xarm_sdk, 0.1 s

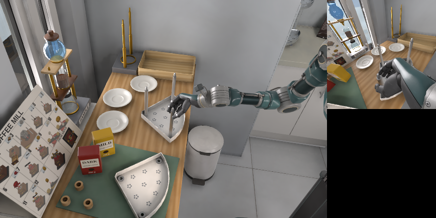R 558 -254 162, 63 32 -71, 42 -91 -4, 29, tips 15 25 124, 21 68 125, 4 69 125, -12 70 122, -28 72 109. Base. Camera 603 607 993, 0 -73 -69, -100 -4 5
arm.set_servo_cartesian([557.9, -254.2, 161.9, -176.4, -44.6, 22.2])
arm.set_gripper_position(254)
arm.move_thumb(15.2, 25.0, 124.1)
arm.move_index(21.0, 68.1, 125.1)
arm.move_middle(4.2, 69.3, 125.4)
arm.move_ring(-12.0, 70.2, 122.0)
arm.move_little(-27.6, 71.9, 109.2)
base.move(0.0, 0.0, 0.0)

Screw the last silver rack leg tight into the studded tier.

arm.set_servo_cartesian([558.7, -256.2, 162.5, -179.4, -46.9, 31.6])
arm.set_gripper_position(287)
arm.move_thumb(14.7, 23.2, 124.5)
arm.move_index(21.0, 69.4, 125.2)
arm.move_middle(4.3, 69.7, 125.6)
arm.move_little(-27.5, 71.8, 109.2)
